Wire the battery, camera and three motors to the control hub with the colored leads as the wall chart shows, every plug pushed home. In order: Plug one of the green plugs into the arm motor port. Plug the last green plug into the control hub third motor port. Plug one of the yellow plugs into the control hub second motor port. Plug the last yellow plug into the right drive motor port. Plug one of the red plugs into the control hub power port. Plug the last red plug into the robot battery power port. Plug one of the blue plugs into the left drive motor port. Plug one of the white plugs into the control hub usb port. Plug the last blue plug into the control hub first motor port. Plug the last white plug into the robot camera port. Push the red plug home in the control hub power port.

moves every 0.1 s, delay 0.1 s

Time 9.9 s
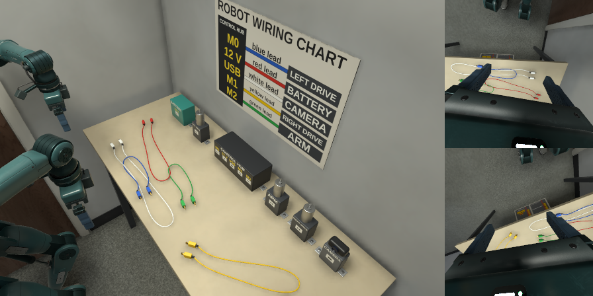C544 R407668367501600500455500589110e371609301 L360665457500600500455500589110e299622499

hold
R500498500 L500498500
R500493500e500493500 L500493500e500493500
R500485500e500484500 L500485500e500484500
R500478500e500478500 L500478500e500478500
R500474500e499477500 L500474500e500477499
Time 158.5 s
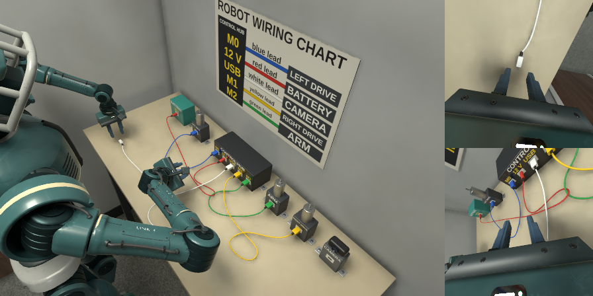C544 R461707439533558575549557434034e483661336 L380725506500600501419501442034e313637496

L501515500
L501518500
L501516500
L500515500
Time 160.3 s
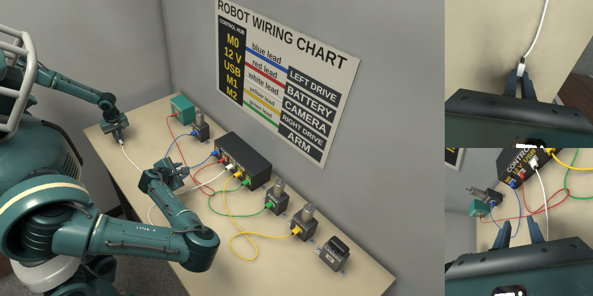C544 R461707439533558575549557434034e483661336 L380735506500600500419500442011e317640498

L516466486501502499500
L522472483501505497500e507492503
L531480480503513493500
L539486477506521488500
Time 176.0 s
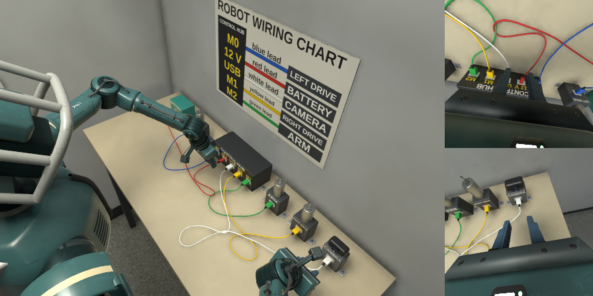C544 R556698343557570544561500421034e508632251 L486713451523596517440500580034e404635455

R500500500 L515510528508500489500
L511507521506500491500
L507505513504500494500
L503502507
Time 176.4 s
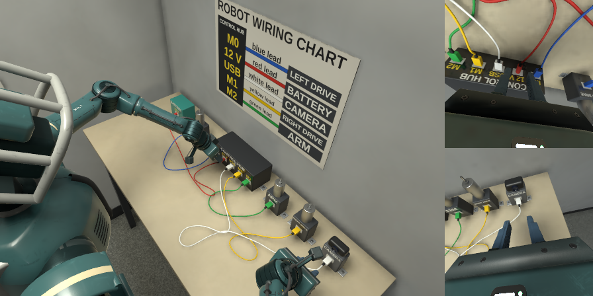C544 R556698343557570544561500421034e508632251 L493718464539588529440500580034e403639455

hold
L500500500
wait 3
L504506502
L507512504
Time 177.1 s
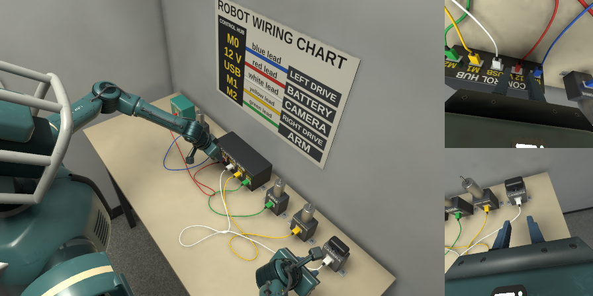C544 R556698343557570544561500421034e508632251 L493718465540587530440500580034e403640455

L507516504
L505514502
L502513500
L500511500e505504497
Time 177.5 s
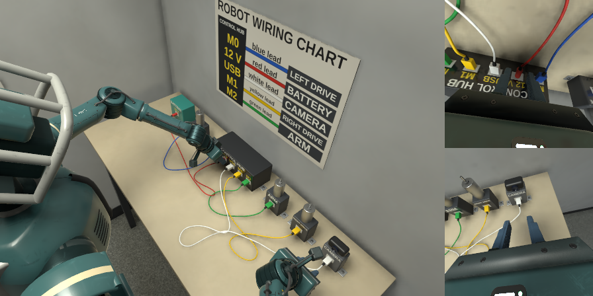C544 R556698343557570544561500421034e508632251 L496724466540587530440500580034e406644453

L500508500
hold
hold
L500499500500500500466
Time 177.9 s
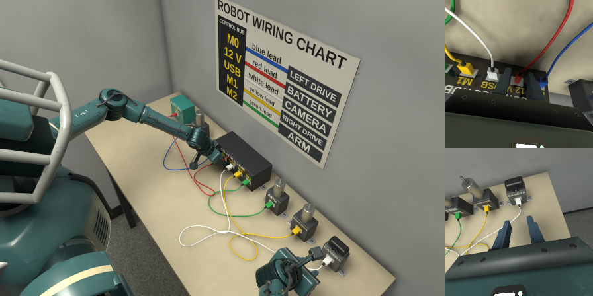C544 R556698343557570544561500421034e508632252 L496727466540587530440500580034e407645452

hold
hold
hold
L500500500
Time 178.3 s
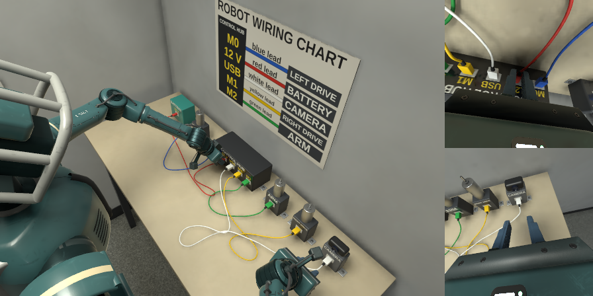C544 R556698343557570544561500421034e508632252 L496727466540587530440500580013e407645452

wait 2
L501500502
L503500503
L505500504
L506500505
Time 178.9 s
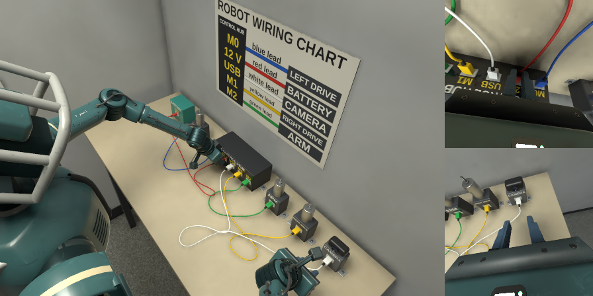C544 R556698343557570544561500421034e508632252 L496727466539587529440500580012e408645452

L504500504501500499500
L502500502
hold
hold
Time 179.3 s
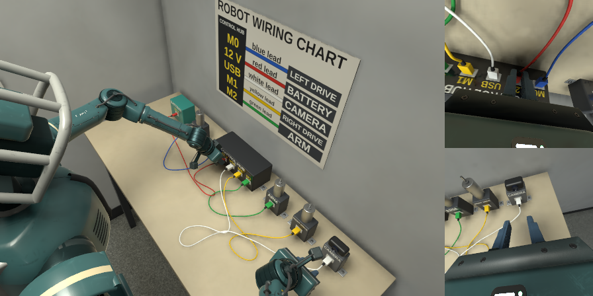C544 R556698343557570544561500421034e508632251 L496727466539587530440500580012e408645452

L502500502
hold
hold
L502500502501500499522
hold
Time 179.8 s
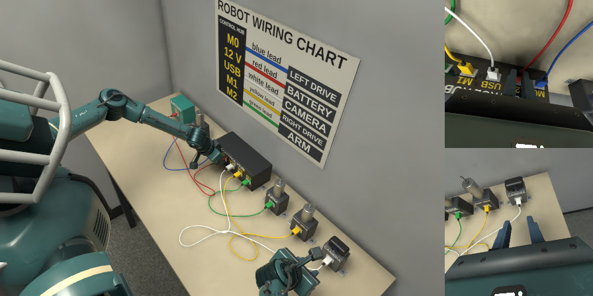C544 R556698343557570544561500421034e508632252 L496727466539587530440500580012e408645452

hold
hold
hold
hold
L497495497
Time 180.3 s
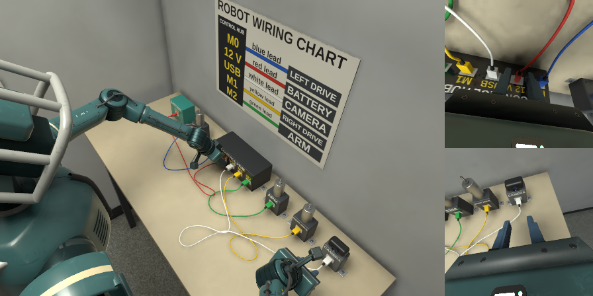C544 R556698343557570544561500421034e508632252 L496727467540586530440500580034e408645452

L490486493
L485478490
L484476488
L483475487e483482509
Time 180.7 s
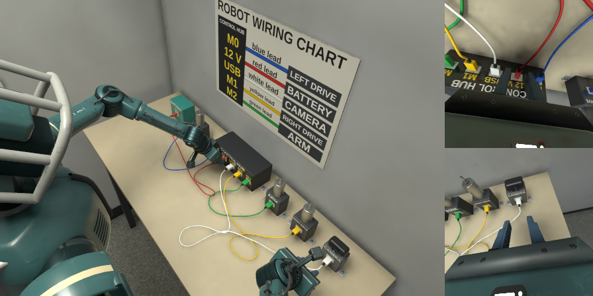C544 R556698343557570544561500421034e508632252 L493722464540586531440500580034e404642454

L482475486
L479474485
L477473483
L475472482499499500500
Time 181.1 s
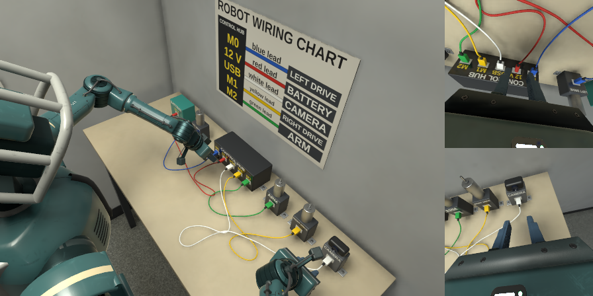C544 R556698343557570544561500421034e508632251 L486713459540586531440500580034e396635458

L474471480
L479477484e484485503
L489488491e493491501
hold
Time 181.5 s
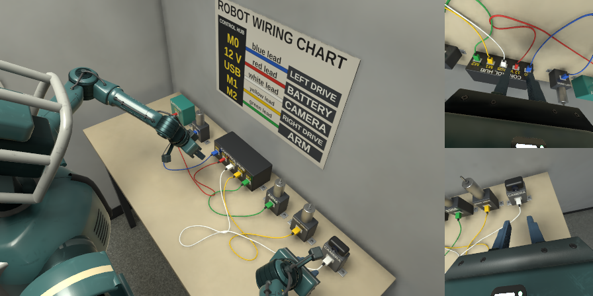C544 R556698343557570544561500421034e508632251 L475700450540586530440500580034e387630460

hold
hold
hold
hold
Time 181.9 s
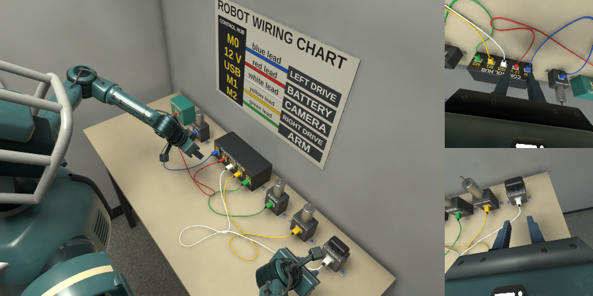C544 R556698343557570544561500421034e508632251 L474699450540587530439500580034e386629460

hold
hold
hold
hold
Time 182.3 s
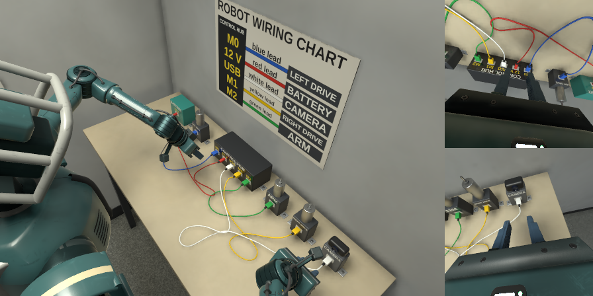C544 R556698343557570544561500421034e508632251 L474699450540587530439500580034e386629460

hold
hold
hold
hold
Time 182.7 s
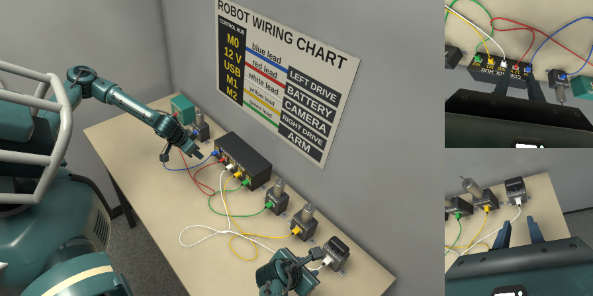C544 R556698343557570544561500421034e508632251 L474699450540587530439500580034e386629460

done
